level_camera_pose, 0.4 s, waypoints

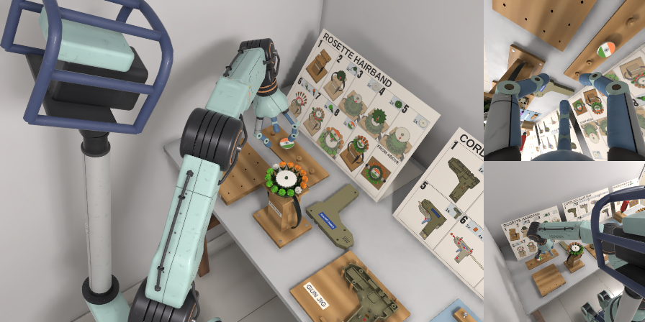R 95 994 928, 24 96 -16, 79 -9 61, 54, tips 0 -35 146, 30 17 147, -30 18 146. Base. Camera 1959, 0 76 65, 100 0 0
R524749482524596484579491561054t500500500i500500500m500500500 B500500500

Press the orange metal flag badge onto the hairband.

R534774506500600499571500571054m501500500
